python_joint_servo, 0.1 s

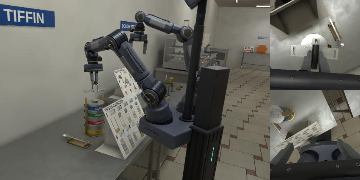R joints -48 33 8 57 -16 106 52, 371 68 538, 0 0 -100, 0 -100 0, 110. L joints 19 28 20 77 -30 92 -2, 459 335 339, -26 3 -97, 12 99 0, 15. Torso joints 571. Base. Camera -731 1037 684, 72 -64 -26, -64 -76 7
right.servo_j([-0.830, 0.582, 0.134, 0.988, -0.285, 1.857, 0.910])
right.gripper.move(0.110)
left.servo_j([0.338, 0.492, 0.341, 1.341, -0.527, 1.610, -0.031])
left.gripper.move(0.015)
torso.move(0.571)
base.move(0.000, 0.000, 0.000)

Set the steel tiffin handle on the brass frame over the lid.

left.servo_j([0.358, 0.493, 0.318, 1.389, -0.495, 1.557, 0.056])
left.gripper.move(0.000)
